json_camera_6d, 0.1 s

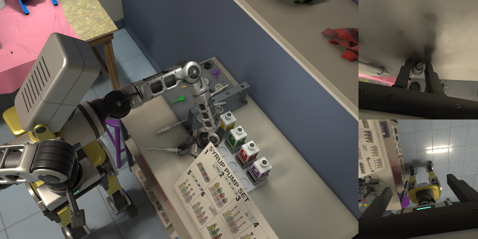R -219 182 723, -4 53 84, -78 51 -36, 110. L 8 136 1435, -68 35 65, -8 84 -54, 28. Base. Camera 1302, 4 -53 -84
{"right": {"position": [-0.219, 0.182, 0.723], "rotation": [0.618, 0.677, -0.399, -0.785, 0.507, -0.356], "gripper": 0.110}, "left": {"position": [0.008, 0.136, 1.435], "rotation": [0.731, 0.418, 0.539, -0.085, 0.840, -0.536], "gripper": 0.028}, "base": [0.000, 0.000, 0.000]}

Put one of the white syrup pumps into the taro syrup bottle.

{"right": {"position": [-0.219, 0.182, 0.723], "rotation": [0.618, 0.677, -0.400, -0.785, 0.507, -0.356], "gripper": 0.110}, "left": {"position": [0.009, 0.136, 1.435], "rotation": [0.731, 0.418, 0.539, -0.085, 0.840, -0.536], "gripper": 0.000}, "base": [0.000, 0.000, 0.000]}
